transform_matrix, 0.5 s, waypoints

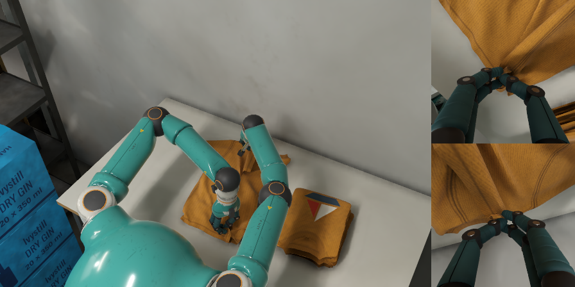R 708 128 56, 39 28 -88, -11 96 26, 0, tips 0 -1 144, 12 6 147, -12 -3 145. L 369 3 40, -2 7 -100, 89 -45 -5, 0, tips 0 2 144, 12 -8 145, -12 -7 145. Camera -362 -589 1327, 55 46 -70, 60 -80 -5
right matrix: -0.913 -0.112 0.391 0.708 0.002 0.960 0.280 0.128 -0.407 0.257 -0.877 0.056; gripper: 0.000; thumb: 0.000 -0.001 0.144; index: 0.012 0.006 0.147; middle: -0.012 -0.003 0.145
left matrix: 0.457 0.889 -0.022 0.369 0.888 -0.454 0.067 0.003 0.050 -0.050 -0.998 0.040; gripper: 0.000; thumb: 0.000 0.002 0.144; index: 0.012 -0.008 0.145; middle: -0.012 -0.007 0.145

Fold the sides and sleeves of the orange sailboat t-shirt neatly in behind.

right matrix: -0.912 -0.113 0.393 0.707 0.001 0.961 0.277 0.135 -0.409 0.253 -0.877 0.047; thumb: 0.000 0.025 0.125; index: 0.012 -0.020 0.133; middle: -0.012 -0.022 0.133
left matrix: 0.394 0.919 -0.024 0.369 0.918 -0.392 0.067 0.006 0.052 -0.049 -0.997 0.036; thumb: 0.000 -0.023 0.126; index: 0.012 0.013 0.134; middle: -0.012 0.011 0.135
